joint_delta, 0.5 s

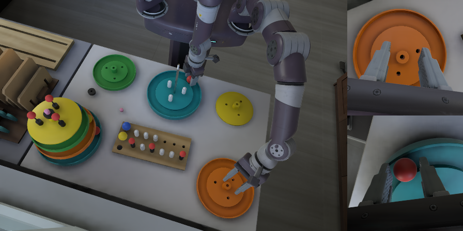R joints -53 24 45 109 -1 3 114, 224 25 41, -1 -1 -100, 87 50 -1, 44. L joints 11 70 -2 61 40 39 99, 681 221 111, 39 -33 -86, -65 -76 0, 46. Torso joints 699. Base. Camera 837 -24 887, -44 0 -90, -16 98 8

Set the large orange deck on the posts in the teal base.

R511439467537535552461500 L503524511489521484471500 B500500500
